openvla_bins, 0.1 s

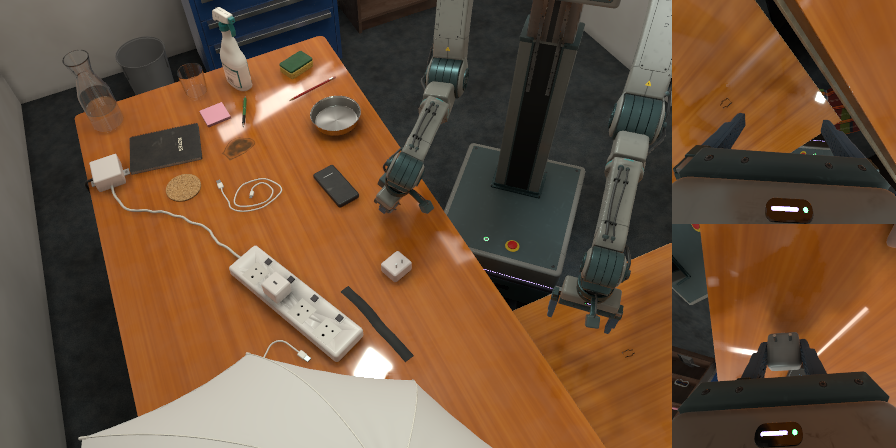R 138 -57 1579, -8 29 95, -64 72 -28, 44. L 535 209 1354, 9 60 79, -92 -26 30, 110. Camera 1282, -9 -60 -79

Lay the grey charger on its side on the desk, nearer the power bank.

127 129 129 133 124 139 78 128 128 128 128 128 128 255
